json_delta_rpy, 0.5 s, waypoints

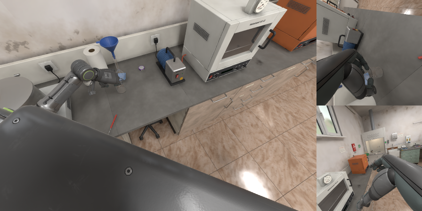R 613 -431 603, 72 33 -61, 59 -76 29, 114, tips 18 -13 147, 25 124 148, 5 125 149, -15 125 145, -33 123 122. L 515 492 136, 23 44 -87, -65 73 20, 16, tips 20 -31 128, 21 -78 130, 7 -52 88, -12 -48 79, -25 -46 70. Camera 119 25 752, 50 19 -85, 36 -93 0

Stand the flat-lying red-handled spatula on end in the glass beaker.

{"right": {"position": {"x": 0.2, "y": -0.2, "z": 0.0}}, "left": {"position": {"x": -105.1, "y": -30.6, "z": -32.7}, "rotation": {"roll": -25.2, "pitch": 20.5, "yaw": -22.0}, "grip": 0.11, "thumb": {"thumb_x": 0.3, "thumb_y": -4.0, "thumb_z": -0.8}, "index": {"index_x": 0.3, "index_y": 2.9, "index_z": -0.6}, "middle": {"middle_x": 0.0, "middle_y": -0.5, "middle_z": -0.3}, "ring": {"ring_x": 0.0, "ring_y": 0.0, "ring_z": -1.8}, "little": {"little_x": 0.1, "little_y": -1.0, "little_z": -0.4}}}
